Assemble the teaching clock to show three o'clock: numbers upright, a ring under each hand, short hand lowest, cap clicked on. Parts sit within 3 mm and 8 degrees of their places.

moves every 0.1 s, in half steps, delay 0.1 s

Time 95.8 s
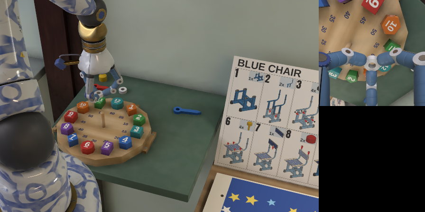C538 R459713532500600497530503595019t500482632i515508632m484508632e419597487

R510506456
R505508478
R502506493
R501502498
hold
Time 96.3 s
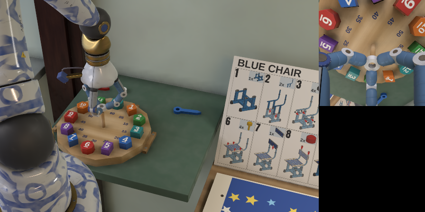C538 R461714521500600496529504596019t500482632i515508632m484508632e421593483

hold
R500504500501498498500
R500506500503498497500
R500510500
R500512500
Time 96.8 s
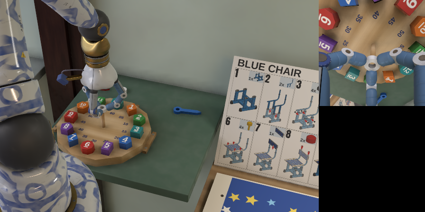C538 R461715521501600497528502596019t500482632i515508632m484508632e421593483

R500512502
R500510500
R500512500
R500518500t500501500i497497498m504498498
R500524500
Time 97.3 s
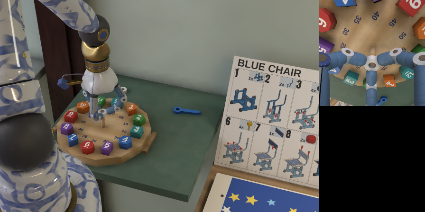C538 R461719521501600497528502596019t500482632i515508632m484508632e422595485

R500528500502500500500
R500532500
R500532500i497499498m503499498
R500526500t500501500i499500500m501500500
R500518500t500499500i501500500m499500500
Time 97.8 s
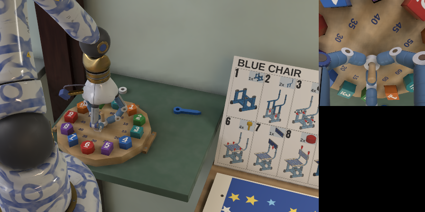C538 R461727521502600498528502596019t500482632i516508632m485508632e423599490

R500510500t500498500i501501500m499501500
R500504500t500498500i502501500m498501500
Rt500497500i502501500m498502500
Rt500496500i503502500m497502500
R500500500i503502500m497502500
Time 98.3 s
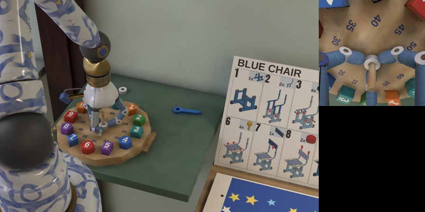C538 R461729521502600498528501596025t500479633i518509632m483509632e424600491

Ri502502500m497502500
R500498500t500499500i502502500
R500486500i501502500
R500470500
R500446500
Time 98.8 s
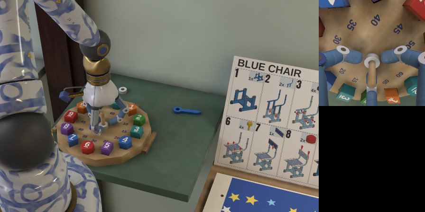C538 R461727521502600498528501596032t500476633i521512632m479511632e424599491

R500430500
R497440513500498500500e482478469
R493458531498494500500e483496490
R486478561499488502500e487516515
R482494587500486502500
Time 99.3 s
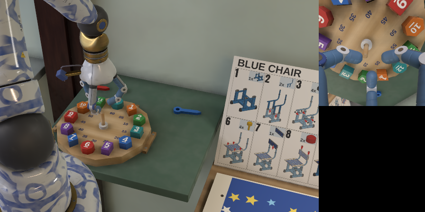C538 R460713526501600498525502597032t500476633i521512632m479511632e421593483

R480500604502482501500
R478502611502480501500
R478504611502480501500
R478510611502482501500
R479526606504482501500
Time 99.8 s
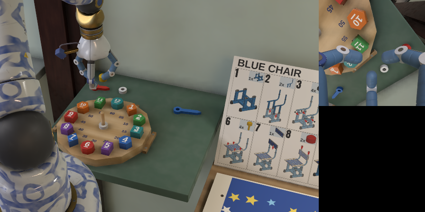C538 R454713555500600498508502600032t500476633i521512632m479512632e420605495

R482544593504484501500e507576554
R487558565502490501500
R493562537502494501500
R498550517
R500530506
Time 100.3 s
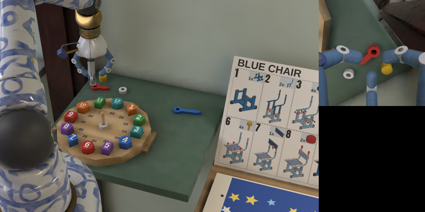C538 R451726573500600499498501600032t500476633i521512632m479512632e422624508

R500514500
R500504498502500500500
hold
hold
R502508501
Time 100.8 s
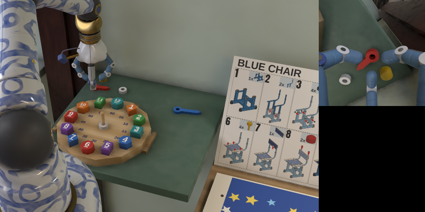C538 R451729573500600500498500600032t500476633i521512632m479512632e422626509

R502516501
R502520501500498500500
R500522500
R500518500
R500510500t500503500i498499500m502499500
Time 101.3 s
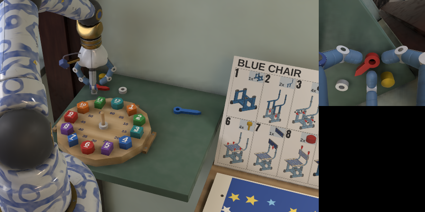C538 R451734574500600500497500600032t500476633i521512632m479512632e423628510

R500506500t500506500i496498500m504498500
R500504500m504498501
Rt500504500i496498500m504498500
Rt500503500i496498500m504498500
Rt500503500i496498500m504498500
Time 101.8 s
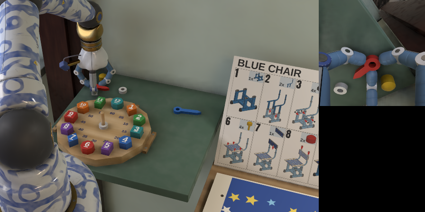C538 R451735574500600500497500600022t500482633i517510632m483509632e423629510

Rt500499500i500499500m501500500
Rt500500498i498498498m503499498
Rt500502498i496497497m504498497
Rt500503498i495498497
R500488500t500503499m504497498
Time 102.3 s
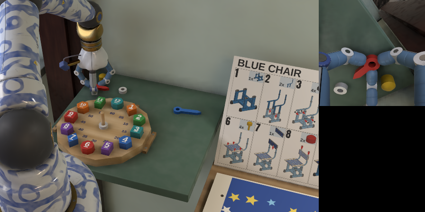C538 R451735574500600500497500600020t500482632i516509632m485509632e423629510

R501474496
R503452481500502500500
R507434463
R514426439500502500500e487424456
R517428420500504500500
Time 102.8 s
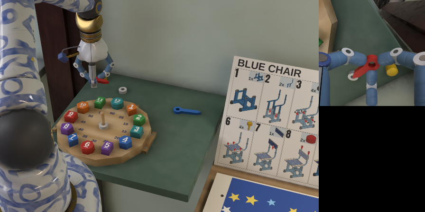C538 R452724568500600501498499600019t500482632i516509632m485508632e422620506

R519442409500504500500
R520462404498504500500
R520482404498506500500
R520496404
R520500404498504499500e506460459
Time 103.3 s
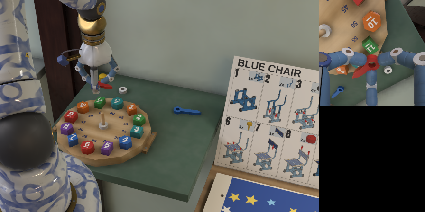C538 R457713543500600502502498600019t500482632i516509632m485508632e422600491

R518500407498504499500e507466461
R516500422498504500500e510472467
R514500441498504500500
R508506465
R502510485
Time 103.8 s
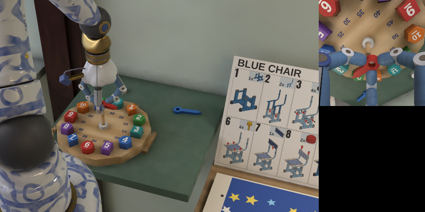C538 R461713522499600501505499600019t500482632i516509632m485508632e425591480

R501508496
hold
hold
hold
R500502502500498498500
R500506502499494496500t500502500i497498499m503498498
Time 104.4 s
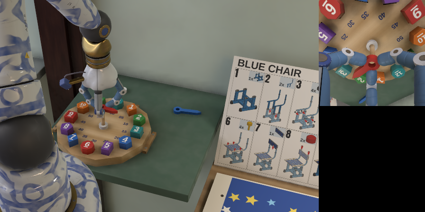C538 R461715521500600501505499600019t500482632i516509632m485508632e425591481

R500508502t500501500i498498499
R500510500
R500510500
R500510500m502499498
R500514500i498499499
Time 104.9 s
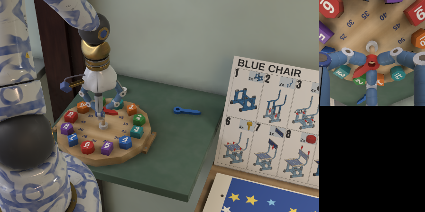C538 R461717522501600500502500600020t500482633i516509632m485508632e425592482

R500522500
R500528500
R500532500t500501499i499499499m502499499
R500530500t500501500i499500500m501500500
R500524500t500499500i501500500m499500500
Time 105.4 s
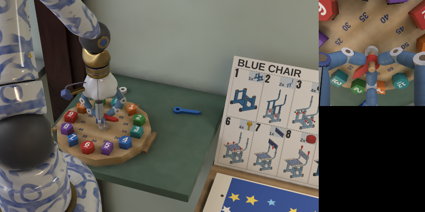C538 R461723522501600500502500600020t500482633i516509632m485508632e426595487

R500514500t500498500i501501500m499501500
Rt500497500i502501500m498501500
Rt500497500i502501500m497501500
Rt500496500i503502500m496502500
Rm497502500
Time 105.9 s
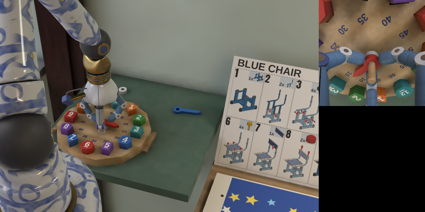C538 R461727522501600500502500600025t500479633i518510633m483509632e427597489

hold
R500498500t500499500i502501500m498502500
R500488500i501501500
R500472498
R500448498
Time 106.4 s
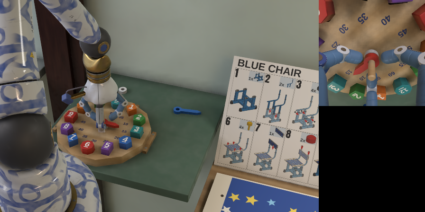C538 R461725522501600500503500600032t500476633i521512633m479512632e427596488

R500432502
R503440512500498500500e486478468
R506456525500496500500e491494488
R512476555500490500500e498514517
R518492580500484500500e505532544
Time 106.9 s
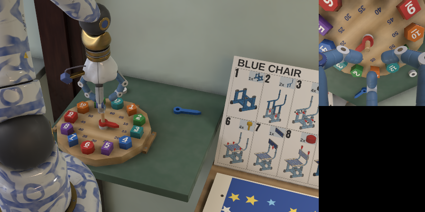C538 R462711526501600501500499600033t500476633i521512633m479512632e424591480

R522500598498482500500e512546559
R524502605500482502500e517554562
R525510607500480502500
R522520606500480500500
R523540599502482500500
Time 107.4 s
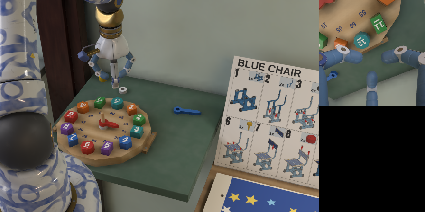C538 R468712553500600499483501598033t500476633i521512633m479512632e428603495

R519558584502484501500
R512564557502490501500
R508562531504494501500
R503546514
R501530504
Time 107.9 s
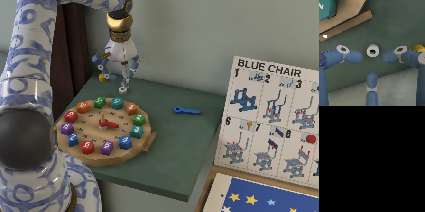C538 R472727569500600499472501596033t500476633i521512633m479512632e435623508

hold
R500504498
hold
hold
R500508500
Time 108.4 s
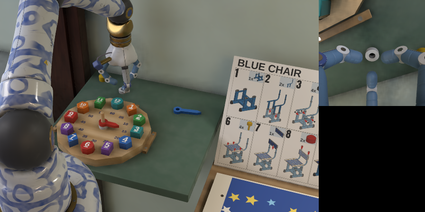C538 R472729569500600500472500596033t500476633i521512633m479512632e436625509

R500516498
R500520498
R498520500
R498516500
R500512500t500504500i497499500m502499500
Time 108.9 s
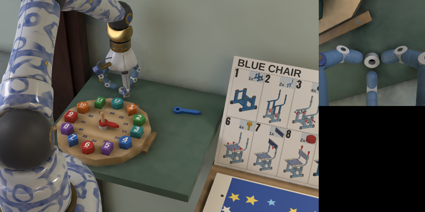C538 R472734569500600500472500596033t500476633i521512633m479512632e436627510

R502508500t500506500i496498500m504498500
R502504500i496498500
Rt500504500i496497500m504498500
R500500500t500503500i496497500m504498500
Rt500503500i496497500m504498500
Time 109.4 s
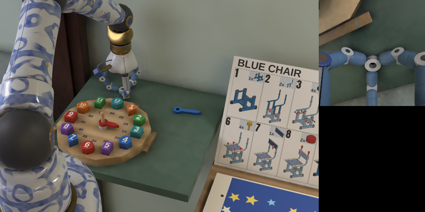C538 R472736569500600500472500596022t500482633i517510633m483510632e437628511

Rt500499500i499500500m500499500
Rt500500498i497499497m502498498
Rt500502498i495498497m504498497
R500498500t500503498
R500488500
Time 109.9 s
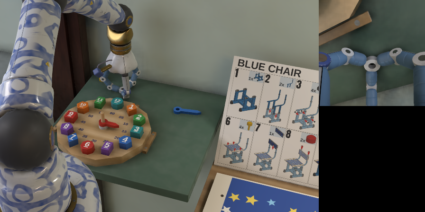C538 R472736569500600500472500596019t500482632i515508632m484509632e437628511

R500474498i496498498e488488495
R499452494
R497434488m504498498
R494426468
R489428447498502500500
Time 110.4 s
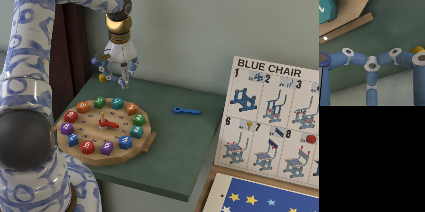C538 R471724567500600501472499596019t500483632i515508632m484509632e434622508

R481444424
R480464410500502500500
R478482404500502500500
R478494402498502500500e479448450
R478500404498504500500
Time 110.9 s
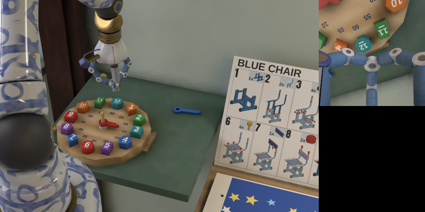C538 R466713545500600502474498597019t500483632i515508632m484509632e430601493

R478500404
R483500414498502500500
R485502432
R491506455
R496510476
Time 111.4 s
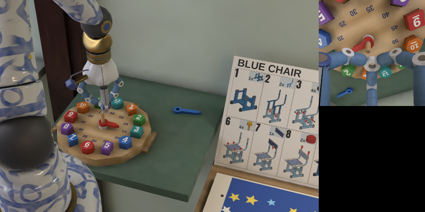C538 R461713523499600502476498597019t500483632i515508632m484509632e428590480

hold
hold
R500500500i496497497
hold
hold
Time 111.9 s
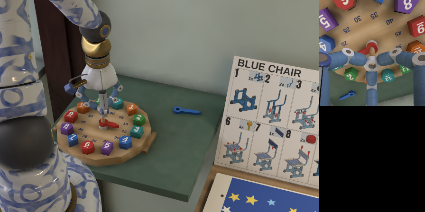C538 R461714521499600501476499597019t500483632i515508632m484509632e428590479

R500504500498502500500
R500508500499502502500
R500510500
R500512500
R500512500
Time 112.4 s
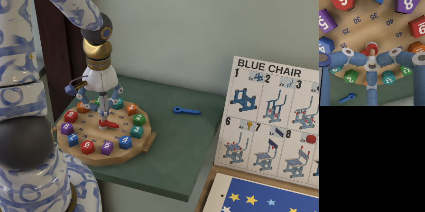C538 R461716521498600500477499597019t500483632i515508632m484509632e429590481

R500510500
R500512500
R500516500
R500520500
R500524500t500502499i497498498
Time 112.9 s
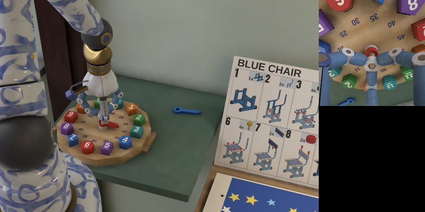C538 R461720521498600500477499597019t500483632i515508632m484509632e429592483

R500522500t500501500i499499500m501499500
R500518502t500499500i501500500m499500500
R500510500t500498500i501501500m499501500
R500504500t500498500i502501500m498501500
Rt500497500i502501500m498502500
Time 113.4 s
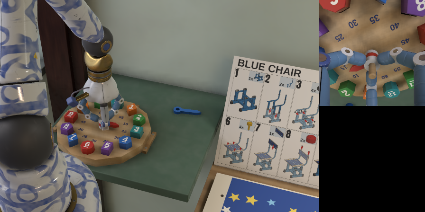C538 R461725521498600500477499597022t500481632i516508632m483509632e431595487

Rt500496500i503502500m496502500
Ri503503500m497502500
hold
R500498500t500498500i502502500
R500486500
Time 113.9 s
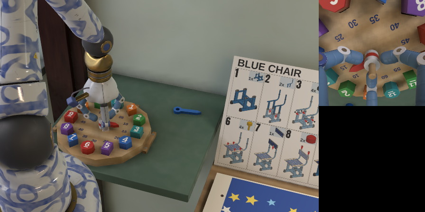C538 R461725521498600500477499597030t500477632i520511633m479512632e431595487

R502470500
R506452500e487478472
R516442506e488478470
R540454519500498500500e506492490
R565476531500496498500
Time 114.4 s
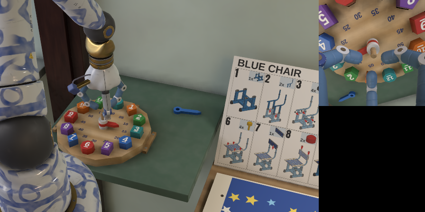C538 R463714523498600501477499597032t500476632i521512633m479512632e429591481

R589492542500496498500
R600500545500496498500
R607500548500496500500
R607500548502494500500
R605504548501494498500
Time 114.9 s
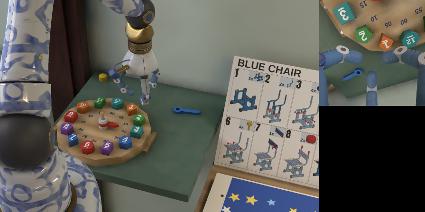C538 R489712534498600500473500596032t500476632i521512633m479512632e440598490

R600510545501496498500
R584528539501496498500e550560537
R563546528
R533558517
R512564507
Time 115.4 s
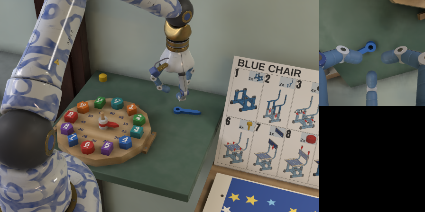C538 R511720544499600499469501595032t500476632i521512633m479512632e455614501

R502550501
R500530500
R500514500
hold
hold
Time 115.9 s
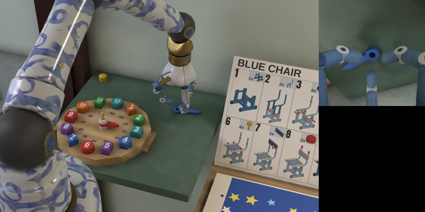C538 R512729544500600500469500595032t500476632i521512633m479512632e459620503

hold
hold
R498508499
R498516499
R500520498
R500520500
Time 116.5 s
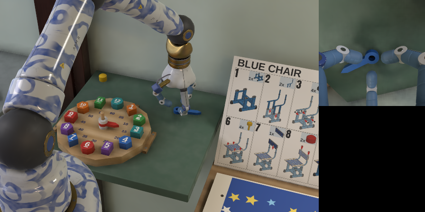C538 R511732544500600500469500595032t500476632i521512633m479512632e459621504

R498516500
R500512500t500504500i498499500m502499500
R500508498t500506500i496498500m504498500
R500504500
Rt500504500i496498500m504498500
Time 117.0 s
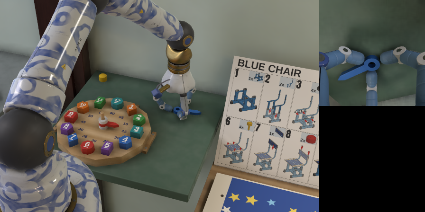C538 R511735544500600500469500595026t500480632i519511633m481511632e460623505

Rt500503500i496497500m504498500
Rt500503500i496497500m504498500
Rt500499500i499499500m501500500
Rt500501498i497499497m503498497
Rt500502498i496498497m504498497
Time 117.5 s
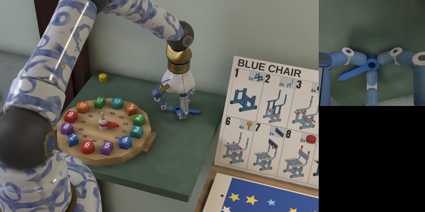C538 R511735544500600500469500595021t500482633i516509633m484509633e460623505

Rt500504498i495498497m505497497
R500488498500498500500t500503499
R497474497500496500500
R486452493500488500500
R472434486500478500500e470448479
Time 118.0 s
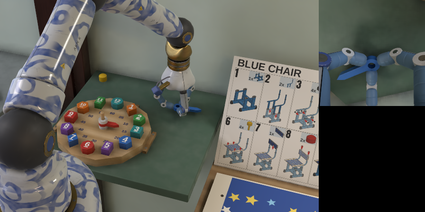C538 R511732544500600500467500594019t500483632i515509632m485509632e459621504

R452426479500462500500
R437428472498450500500
R430444466498442500500
R425464465500440500500
R423480465500438500500
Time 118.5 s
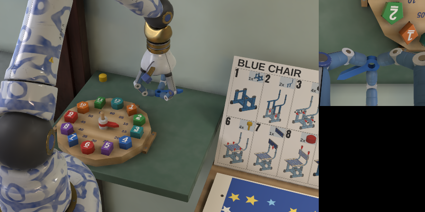C538 R496715537500600501431500572019t500483632i515509632m485509632e450603494

R423494465498438500500
R426500467498440500500
R426500467498440500500
R425498465500438500500
R426500467500440500500e475476467
